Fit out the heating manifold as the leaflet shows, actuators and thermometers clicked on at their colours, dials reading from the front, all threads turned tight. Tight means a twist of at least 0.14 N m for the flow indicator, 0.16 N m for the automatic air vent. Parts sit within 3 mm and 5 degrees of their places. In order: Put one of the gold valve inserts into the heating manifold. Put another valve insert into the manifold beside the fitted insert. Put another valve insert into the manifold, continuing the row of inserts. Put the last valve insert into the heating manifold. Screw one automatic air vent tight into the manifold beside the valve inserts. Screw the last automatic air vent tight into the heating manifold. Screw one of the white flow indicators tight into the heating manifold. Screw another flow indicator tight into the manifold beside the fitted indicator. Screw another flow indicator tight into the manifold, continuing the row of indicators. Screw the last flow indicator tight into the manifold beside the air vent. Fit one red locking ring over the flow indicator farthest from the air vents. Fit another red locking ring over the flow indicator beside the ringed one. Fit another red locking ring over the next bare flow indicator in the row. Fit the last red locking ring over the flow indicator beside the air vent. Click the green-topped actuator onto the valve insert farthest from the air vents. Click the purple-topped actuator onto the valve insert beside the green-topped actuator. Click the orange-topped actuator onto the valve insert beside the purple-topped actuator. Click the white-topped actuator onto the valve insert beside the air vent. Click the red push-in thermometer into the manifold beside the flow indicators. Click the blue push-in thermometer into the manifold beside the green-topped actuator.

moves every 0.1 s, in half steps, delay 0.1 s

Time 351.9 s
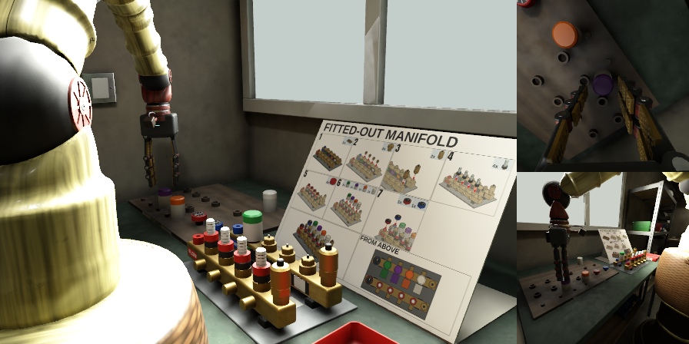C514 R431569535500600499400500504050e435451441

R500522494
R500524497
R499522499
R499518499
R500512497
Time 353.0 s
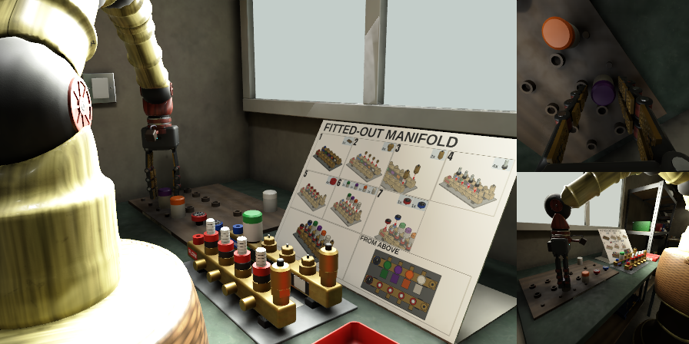C514 R431577535500600499400500503050e435455443

hold
hold
hold
hold
hold
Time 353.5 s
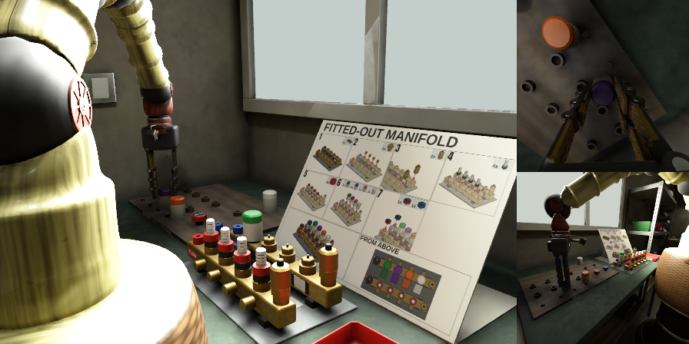C514 R431577535500600499400500503037e435455443

hold
hold
hold
hold
hold
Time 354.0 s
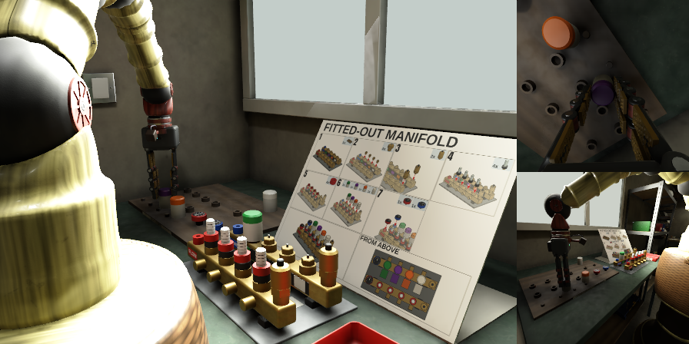C514 R431577535500600499400500503036e435455443

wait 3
R499496496
hold
hold
R497482497
R499464496
R506436486
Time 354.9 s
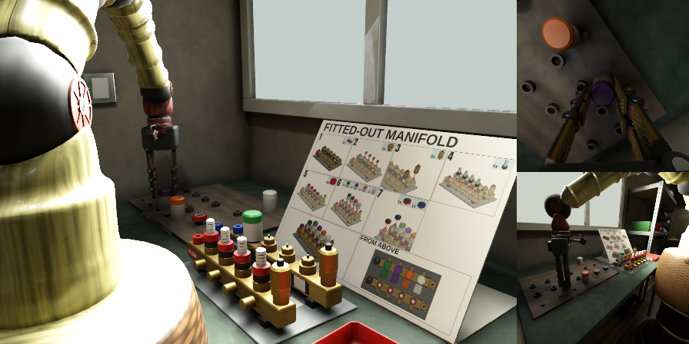C514 R431577535500600499400500503036e435455443

R517418469
R537414441
R556426412500498500500
R568444395
R572456391497498500500
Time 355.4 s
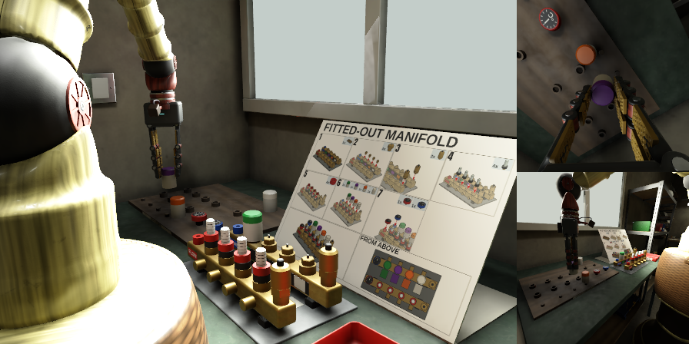C514 R438559523500600500400500503036e439437430

R575470388496496499500
R575476388
R575478385499496499500
R573476384
R575476382
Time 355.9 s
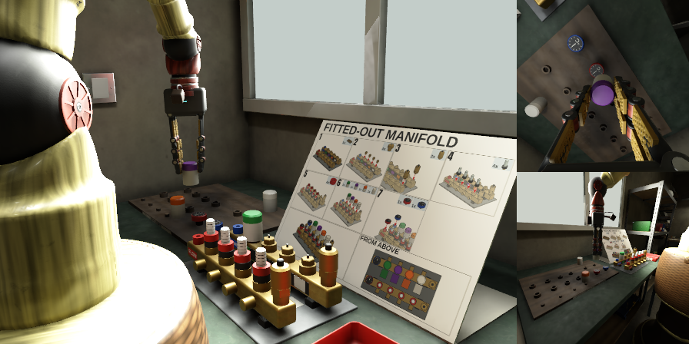C514 R458551495500600500400500500036e448420409

R575476385497498497500
R575478385496496499500
R576478387497496500500
R578480385499496499500
R576484384
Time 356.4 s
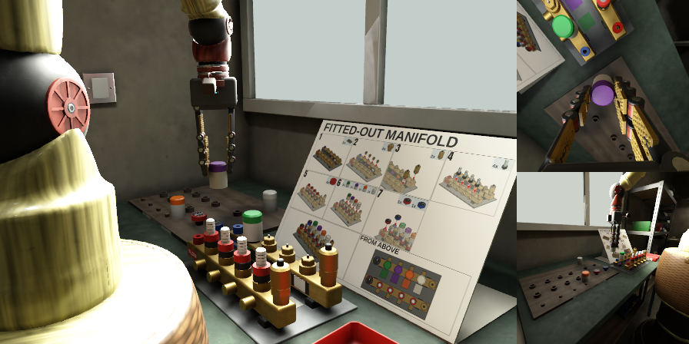C514 R477545465499600500400499497036e453410386

R576492384497498497500
R575502388496496499500
R563524402
R551546424
R530558453
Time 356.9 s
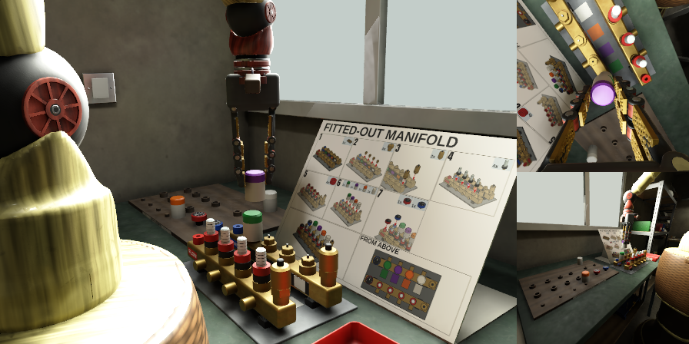C514 R496546436499600500400499495036e456406371

R513554482
R501540493
R500524497
R499508496
R499500496
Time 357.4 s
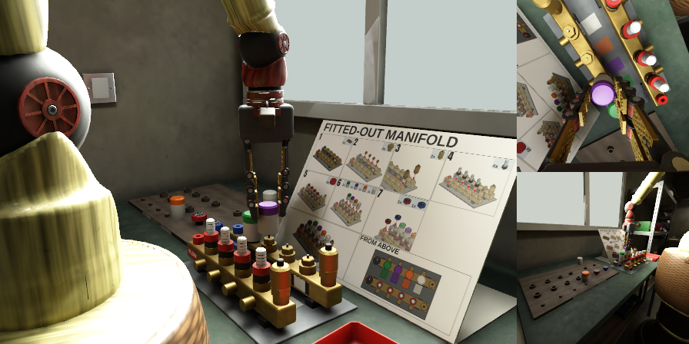C514 R500558431500600499400500494036e461409375

hold
hold
hold
hold
R500500500
R500506500
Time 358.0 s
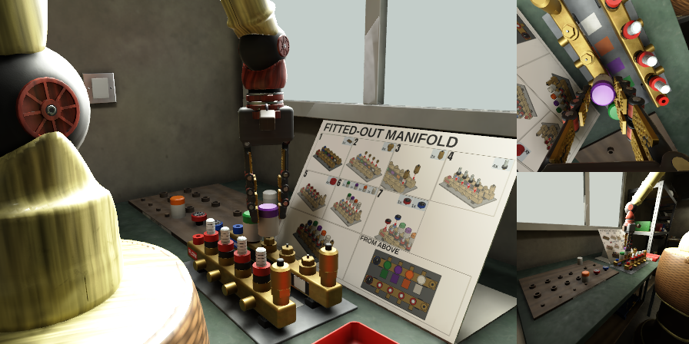C514 R500559431500600499400500494036e461409376

R500516500
R500520497
R500516497
R500506497
R499500499501500499500
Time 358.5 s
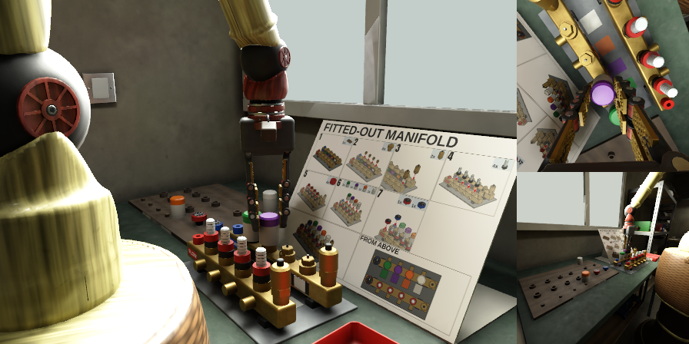C514 R501563431500600499400500494036e463411378

R497498497
hold
R497498494
R499498496
R503498497
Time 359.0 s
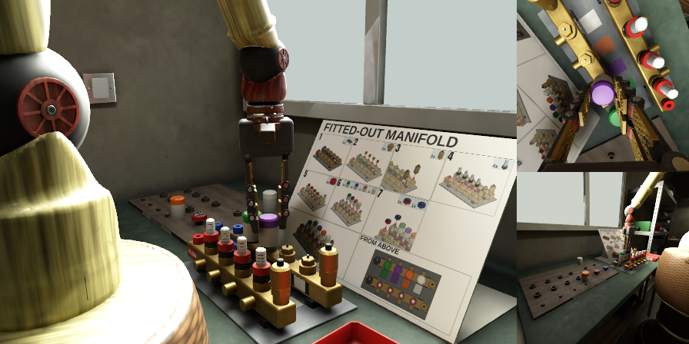C514 R501564431500600499400500494036e463411379

R501498499
R499500499
hold
hold
hold
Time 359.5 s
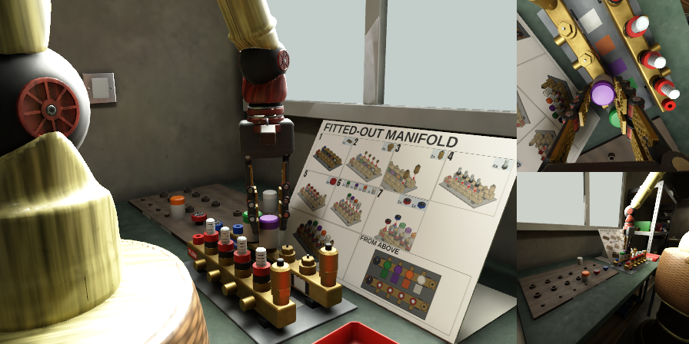C514 R501564431500600499400500494036e463412379

R499506496
R499516496
R499522499
R500526497
R500530497
R500534497
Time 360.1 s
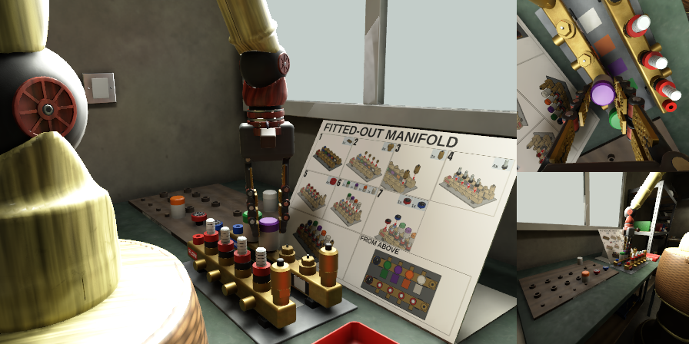C514 R501566431500600499400500494036e464413381

hold
R500532497
R500522497
R499510496
R499500496
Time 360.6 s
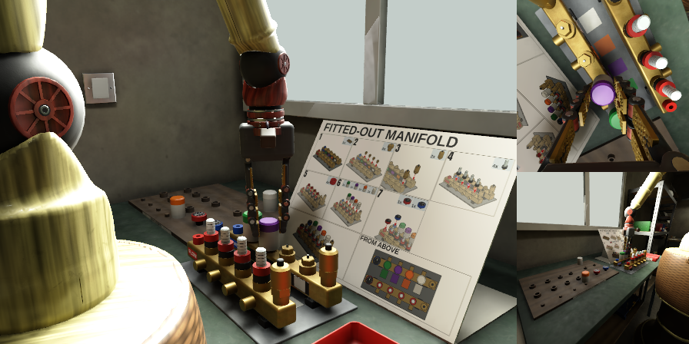C514 R501566431500600499400500494036e465413381

R500494497
R500492497
hold
hold
R500492497500500500511
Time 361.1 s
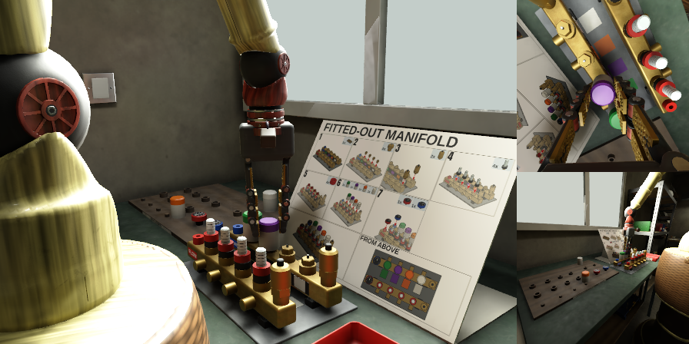C514 R501566431500600499400500494036e464412380

hold
hold
hold
hold
hold
R497498497
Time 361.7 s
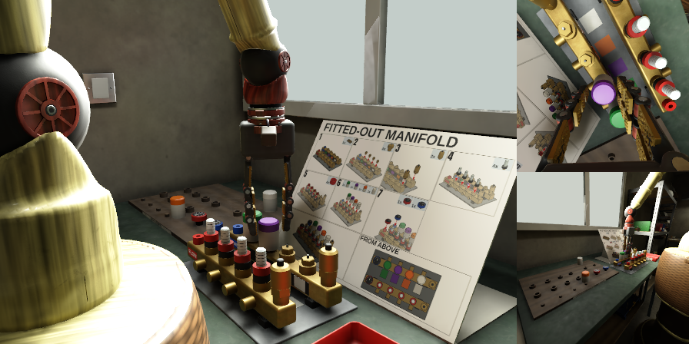C514 R501565431500600499400500494047e464412379

hold
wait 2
R499484499
R497466500500500500503
R489444511
R475434528
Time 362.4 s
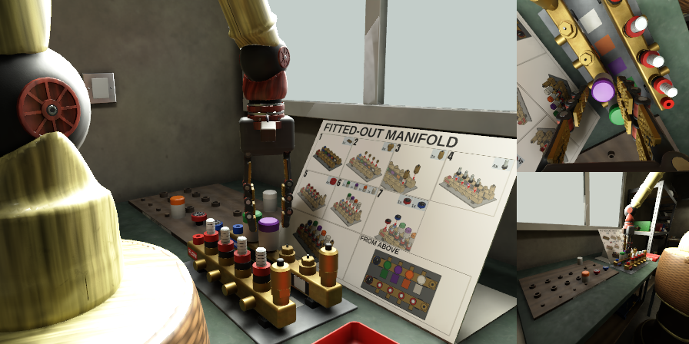C514 R501562431500600499400500494047e462411378

R455444559
R439464586500498500500
R429484602
R424498605
R424508605
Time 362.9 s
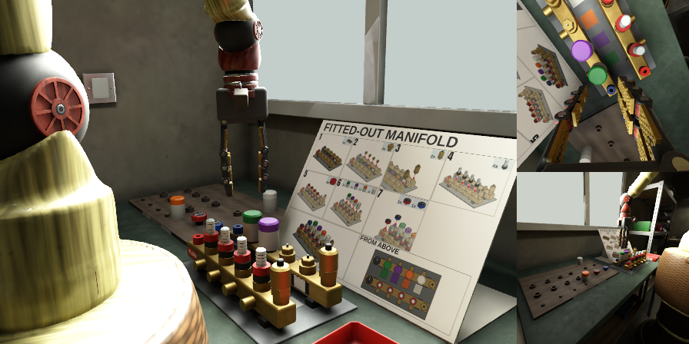C514 R488551448501600499400501494050e456409380

R424512602
R424514602
R422514603
R424514605
R425516603
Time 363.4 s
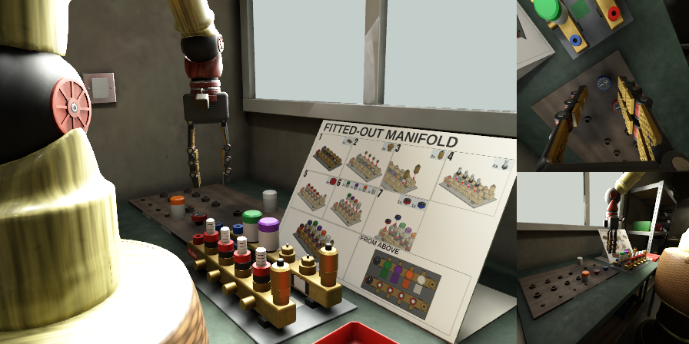C514 R469554477501600498400501494050e451416399

R427522602
R427524602
R432528591503498503500
R444532576
R461534554
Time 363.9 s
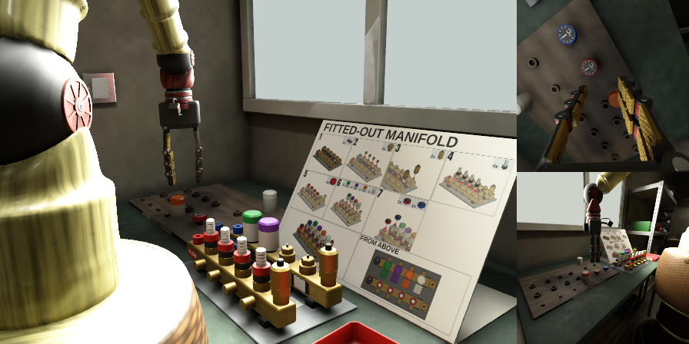C514 R450560504501600498400501493050e444428419

R473534535
R484526518
R493518507503500500500
hold
hold
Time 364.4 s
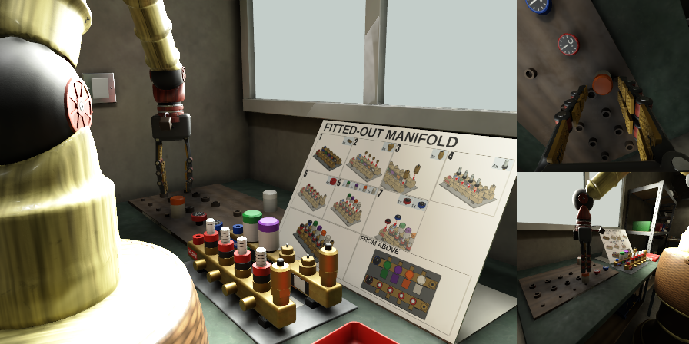C514 R443568513500600499400500493050e442436428

R500498497
hold
hold
hold
R499504496
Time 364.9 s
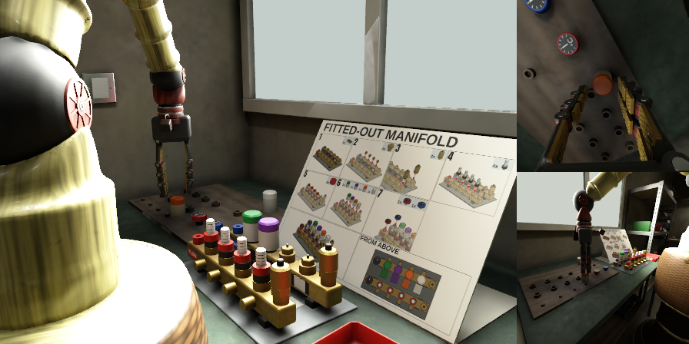C514 R443569513500600499400500493050e442437428

R500514494
R500522494
R500524497
R499522499
R499520499
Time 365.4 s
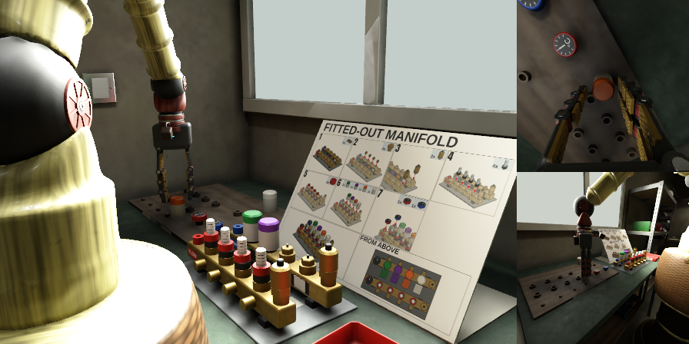C514 R444574513500600499400500493050e442439429

R500514497
R499508496
hold
hold
R499496499500500500476
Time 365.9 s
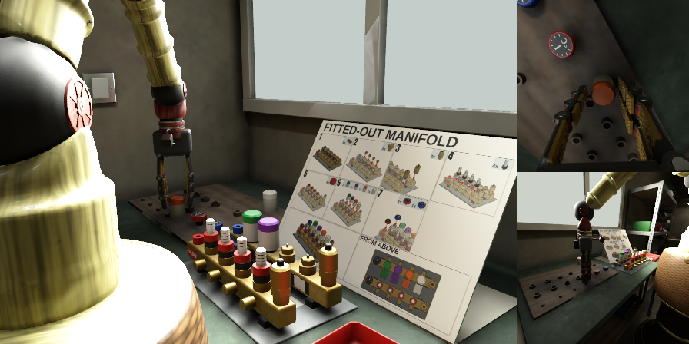C514 R443577513500600499400500493050e442441431

hold
R500496497
hold
hold
hold
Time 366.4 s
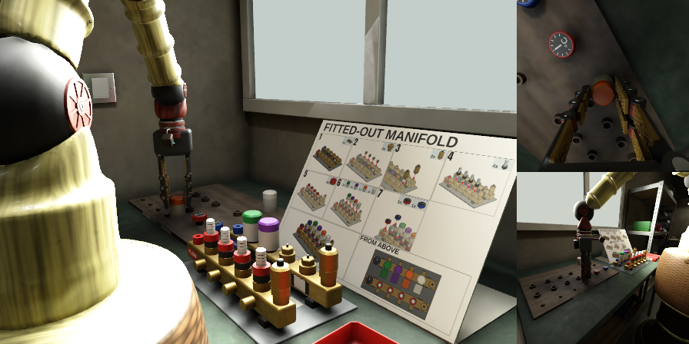C514 R444577513500600499400500493037e442441431

hold
hold
hold
hold
hold
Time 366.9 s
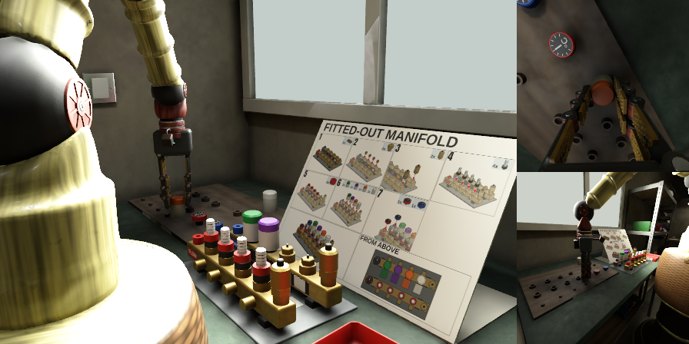C514 R444577513500600499400500493036e442441431

hold
R499482499
R501464493
R511438477
R528422455
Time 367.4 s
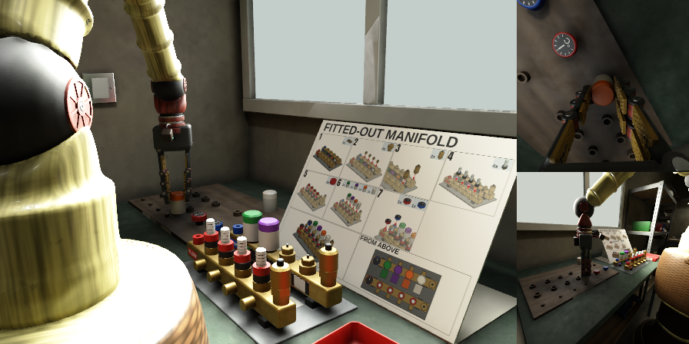C514 R444573512500600499400500493036e442439430

R547420428
R563432405
R572448394
R575458391499498499500
R575468388
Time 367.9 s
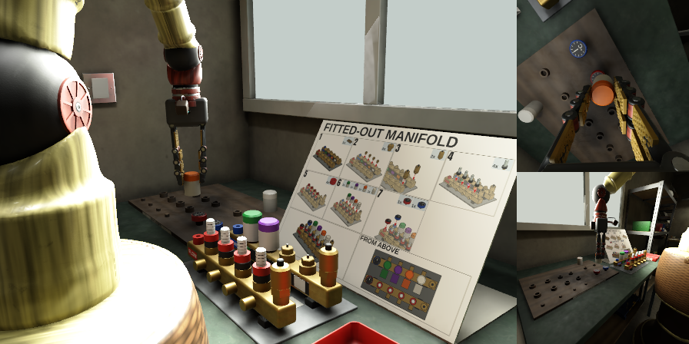C514 R459556491500600501400500493036e448422411

R575470388
R576472387
R576472387497498500500
R576472387
R578472385
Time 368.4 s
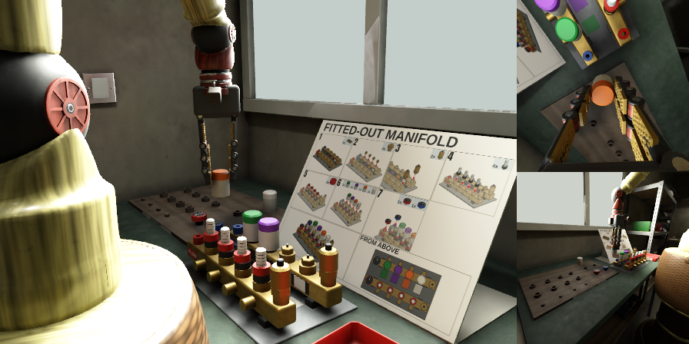C514 R479549462499600501400499491036e453411388

R578474385497500497500
R576478384497498497500
R576486384
R575498388
R566522402
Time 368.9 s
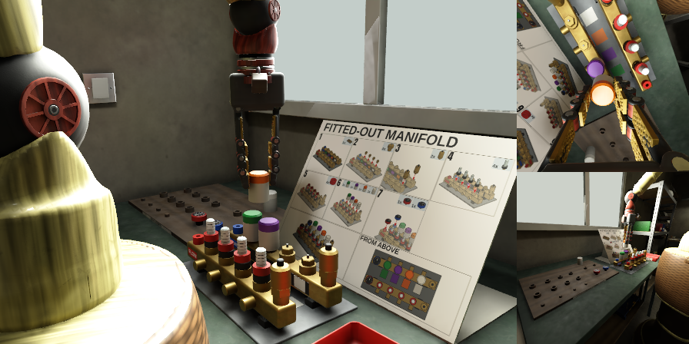C514 R499544433499600501401499490035e455405369

R552542422
R531554455
R511554480
R500540494
R499524496
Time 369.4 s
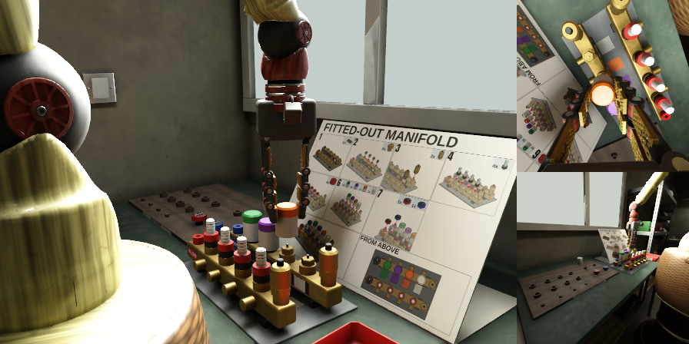C514 R508556419500600499401500490035e461407369

R499508496
hold
R500496497
hold
hold
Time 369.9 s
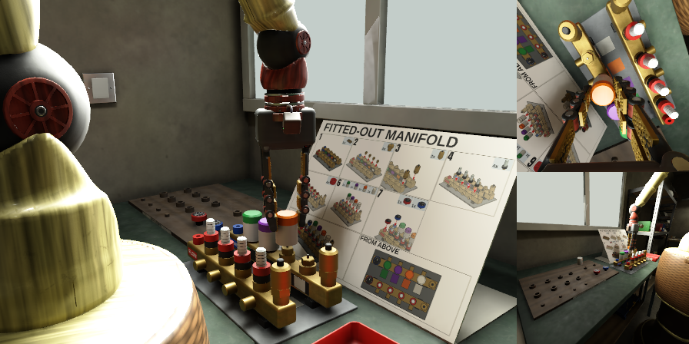C514 R508559419500600500401500490035e462409370

hold
R499502499
R500506500
R501514499
R500520497
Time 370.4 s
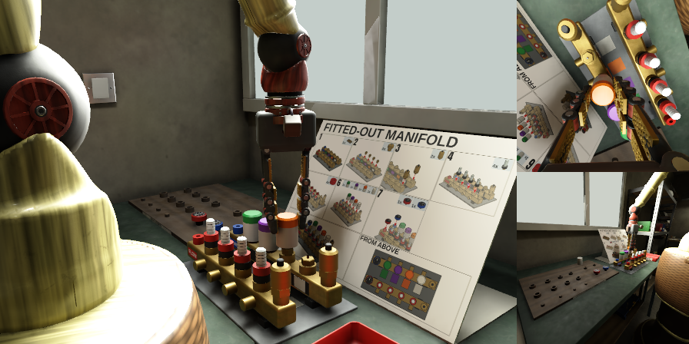C514 R508560420500600500401500490035e463409371

R499518496
R497508497
R499500499
R499498499
hold
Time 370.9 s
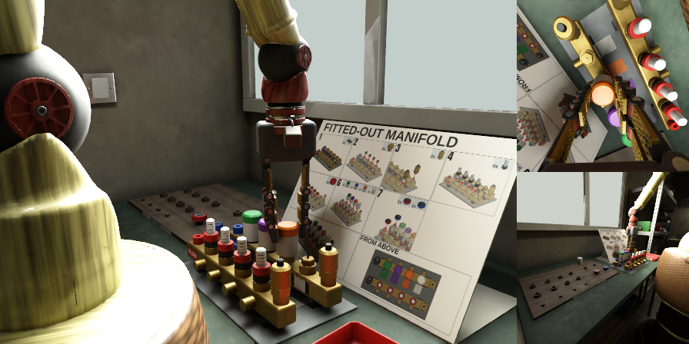C514 R508564419500600500401500490035e465411373

R499498496
hold
R501498496
R501498499
R499498499
R499498499
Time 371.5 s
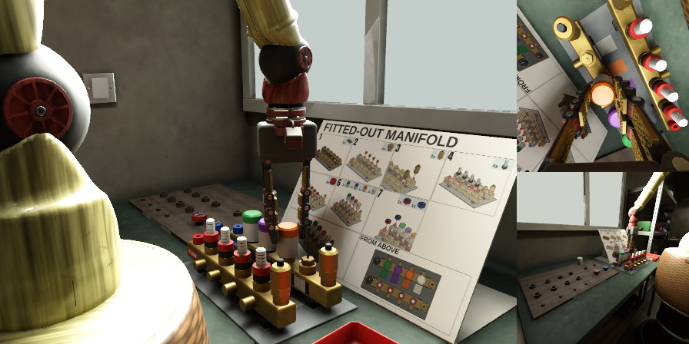C514 R508564419500600500401500490035e465411373

hold
hold
R499506499
R499518499
R500522497
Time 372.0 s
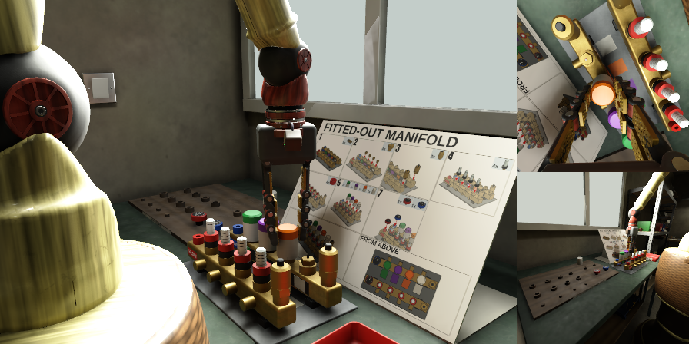C514 R508565419500600499401500490036e466411374

R500526497
R500530497
R500534497
hold
R500532497
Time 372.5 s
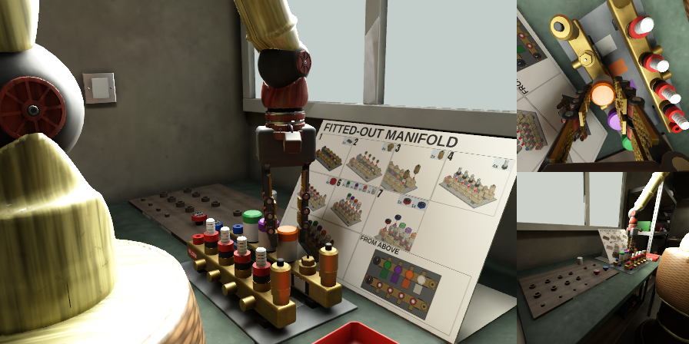C514 R508566419500600500401500490035e467412376

R500522497
R500510497
R500500497
R500492497
hold
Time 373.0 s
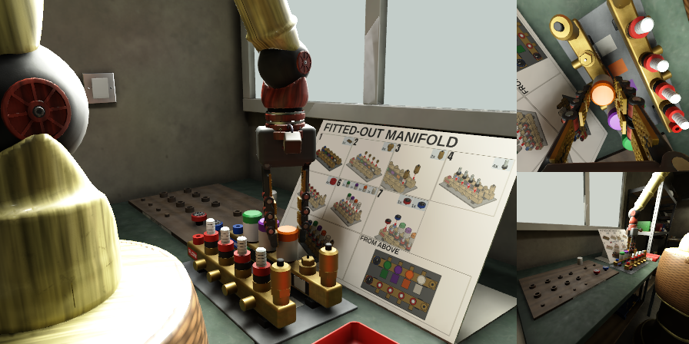C514 R508566419500600500401500490035e466412375

R500490497
hold
hold
R500490497500498500511
hold
hold
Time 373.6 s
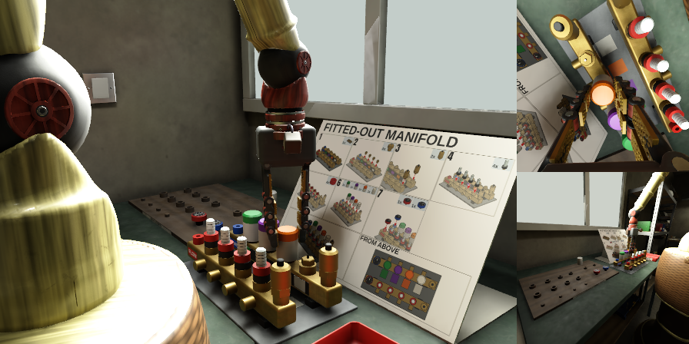C514 R508566419500600500401500490035e466411374

hold
hold
hold
hold
R499500499
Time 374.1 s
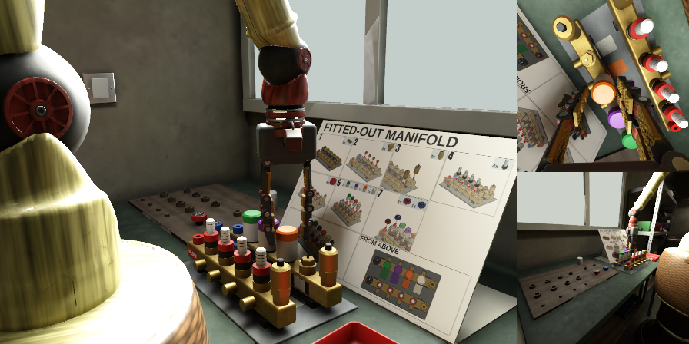C514 R508565419500600500401500489047e465411374

hold
hold
hold
R497482497
R497464500500502500503
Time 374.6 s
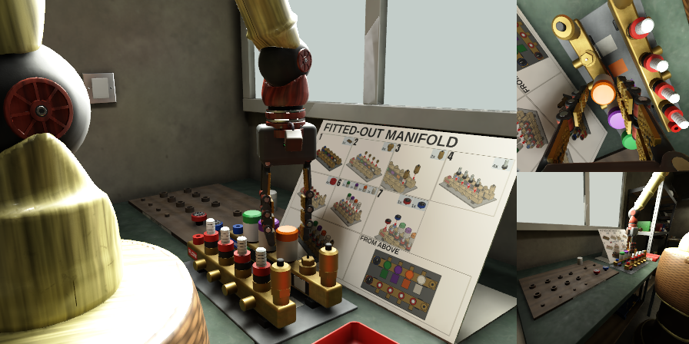C514 R508565419500600500401500489047e466411374

R490444516
R480436537500500500500
R468446572
R459464603
R458484622
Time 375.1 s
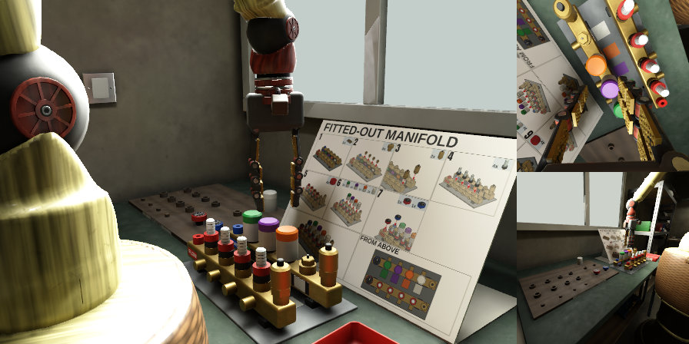C514 R503552430501600500401500490050e459407371

R461498627
R469508627501502501500
R478512627
R485514629
R492514630
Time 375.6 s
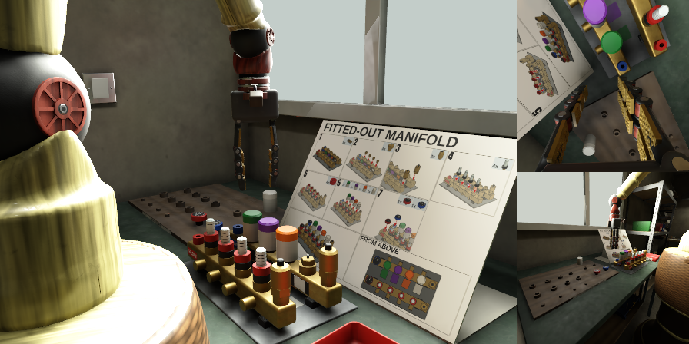C514 R495553464500600498400500491050e461413391

R502516632
R510518629
R520520627503502500500
R524524623
R527528612
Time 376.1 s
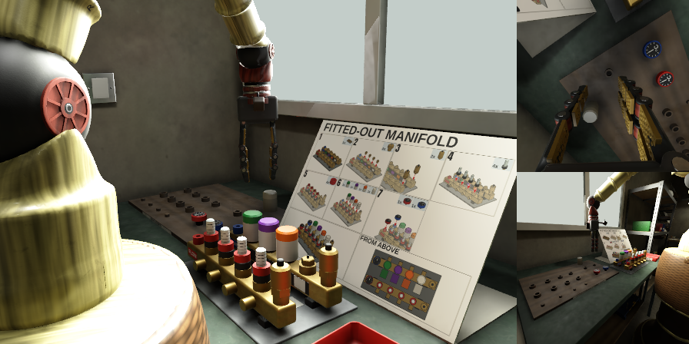C514 R498558499500600498400500492050e466428415

R527532595
R524534569
R517534545
R511526523
R506516508
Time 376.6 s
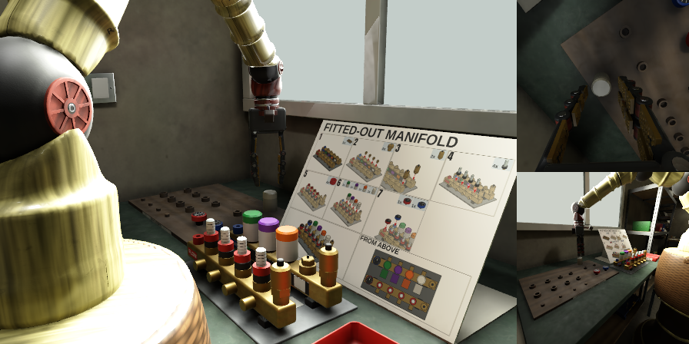C514 R503566519500600498400500492050e471446432

R503508500
R500502497
hold
hold
R499506499
R499514499
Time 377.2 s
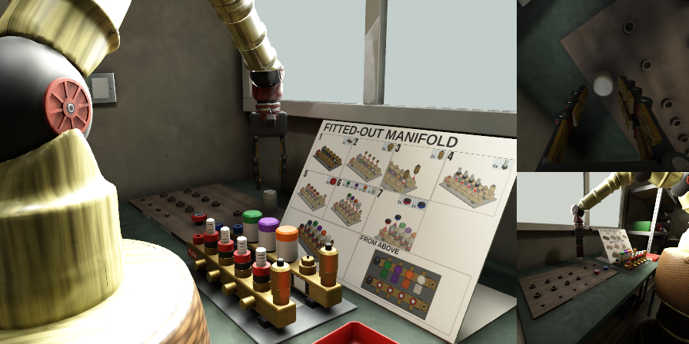C514 R504569520500600499400500492050e472448433

R499522499
R500524497
R499524496
R499520496
R499512496
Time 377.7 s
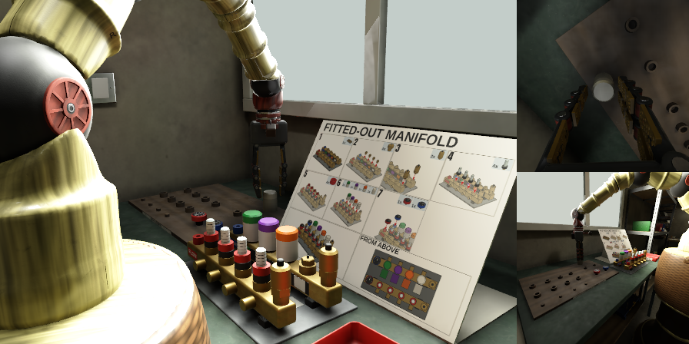C514 R504575520500600499400500492050e472451435

R499506496
hold
R499498499
R499496499500500500476
hold
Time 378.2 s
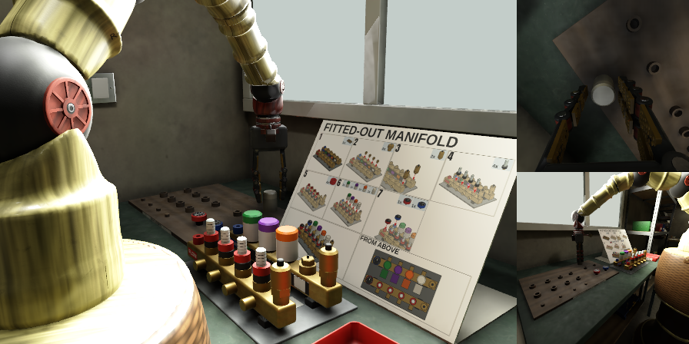C514 R504577520500600499400500492050e473453435

hold
hold
hold
hold
hold
